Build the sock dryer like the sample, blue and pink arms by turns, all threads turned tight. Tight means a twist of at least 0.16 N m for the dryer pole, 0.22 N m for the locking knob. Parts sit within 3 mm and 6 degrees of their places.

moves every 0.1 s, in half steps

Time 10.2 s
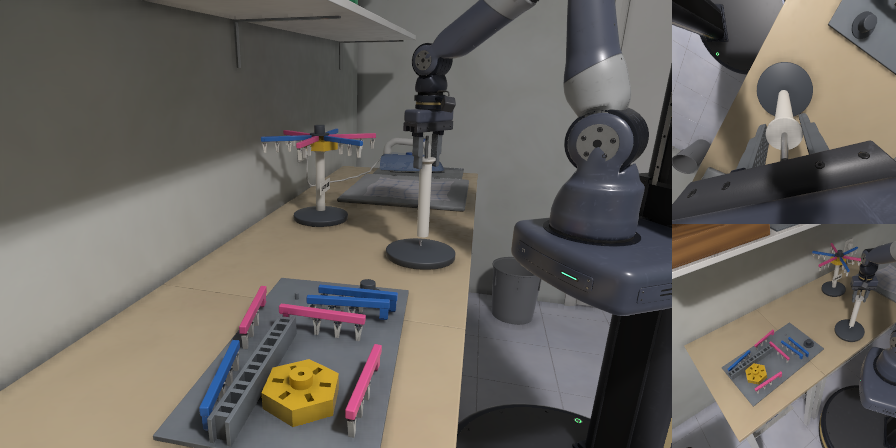C518 R551551516500600500416500445043e600439472

hold
hold
hold
R500502498
R498506498500498498500
R496508498
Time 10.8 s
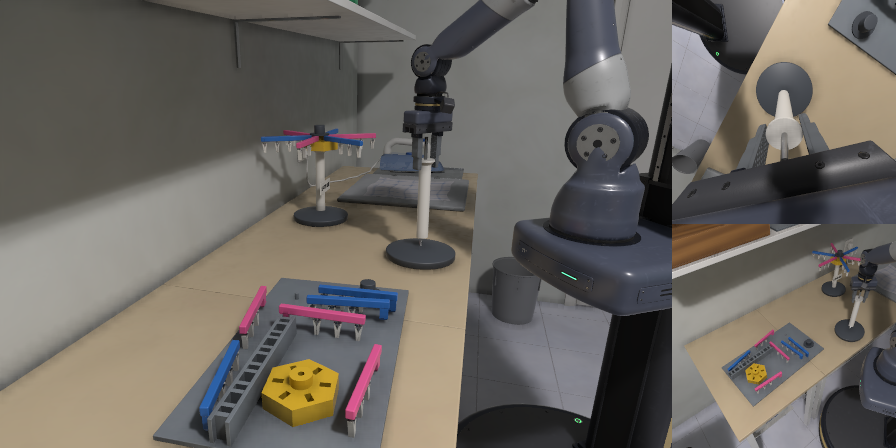C518 R550551516500600500417500445043e599439472

R496510498500498500500
R498510498
R500510498
R500510498
R500498500
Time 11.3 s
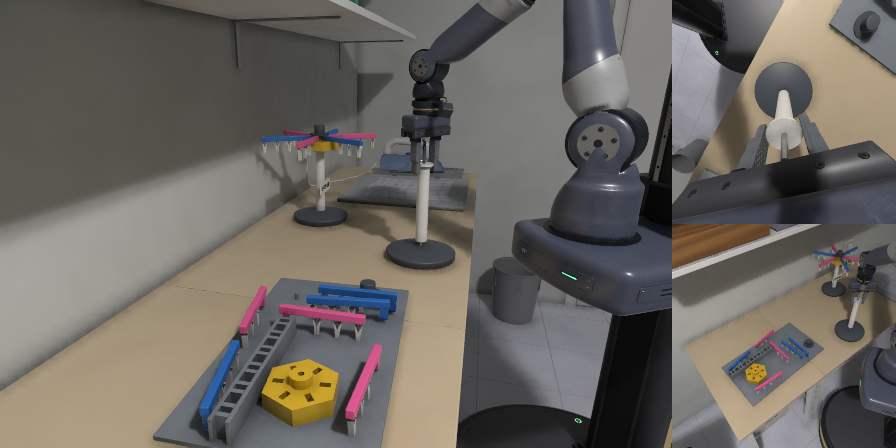C518 R549553515500600500417500444043e598439473

hold
hold
hold
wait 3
R502498498
R504500498
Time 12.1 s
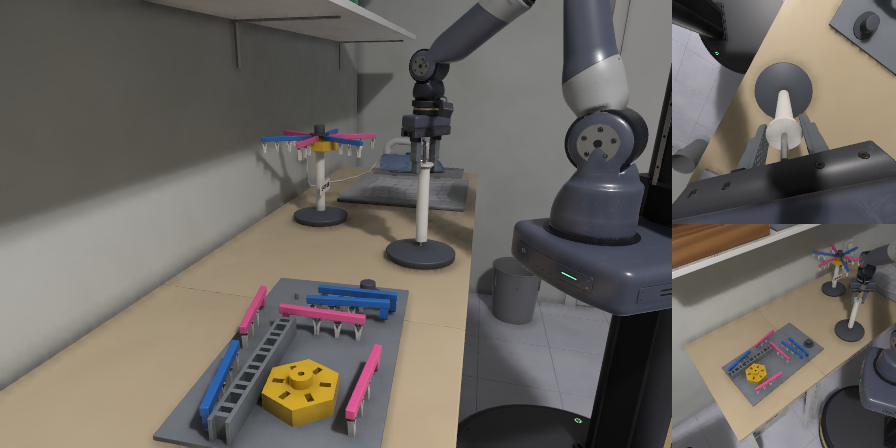C518 R550553515500600500417500444043e598439473

R502504498
R500508500
R500500500
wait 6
R500498498
R498498498
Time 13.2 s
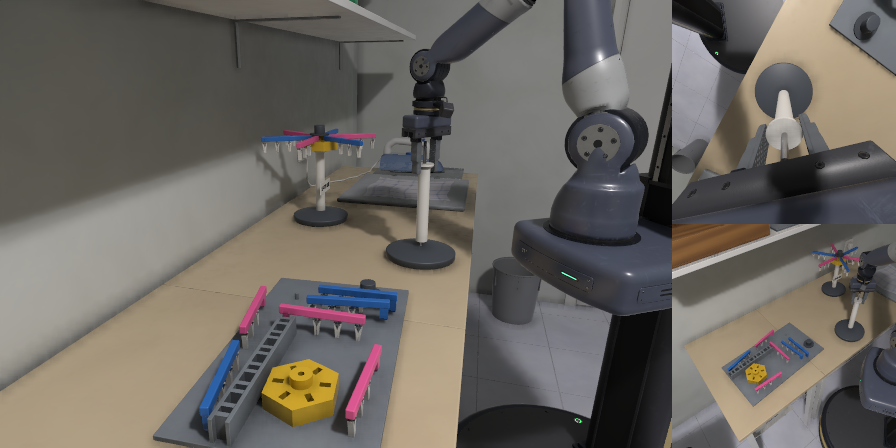C518 R550553515500600500417500444043e598439473

R498500500
R498506500
R500510500
R500498500
hold
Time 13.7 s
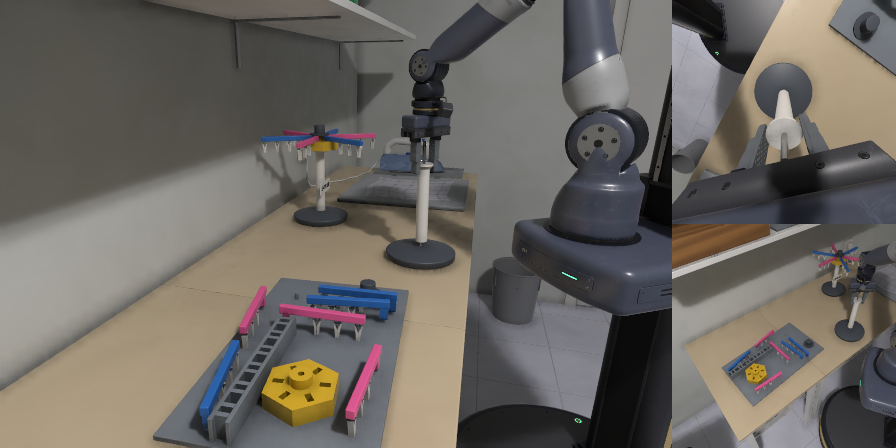C518 R549553515500600500417500444043e598439473

hold
hold
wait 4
R502498502
R502502504
R502508502
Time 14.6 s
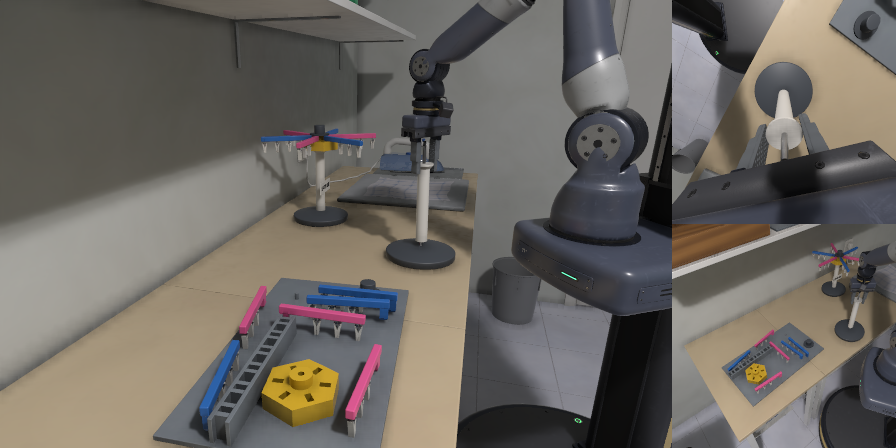C518 R550553515500600500417500444043e598439473

R500498500
hold
hold
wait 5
R498498498500502502500
R498502498
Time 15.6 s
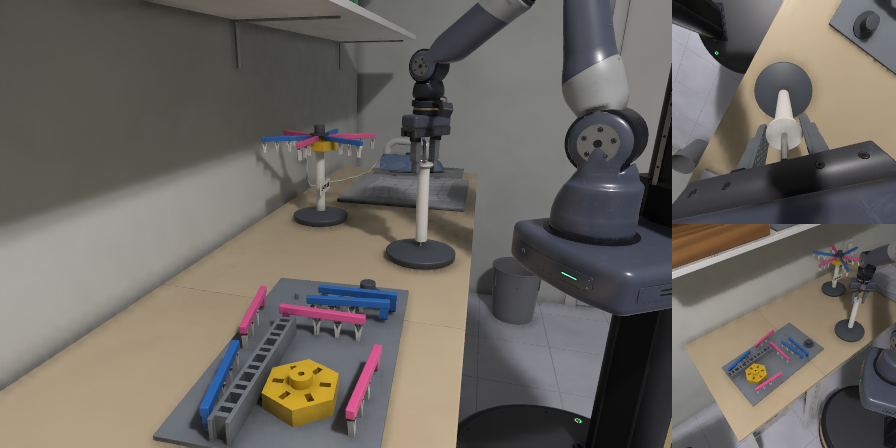C518 R549553515500600500417500445043e598439473

R500506498
R500498500
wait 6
R502498500
R506498500500498498500
R506500500
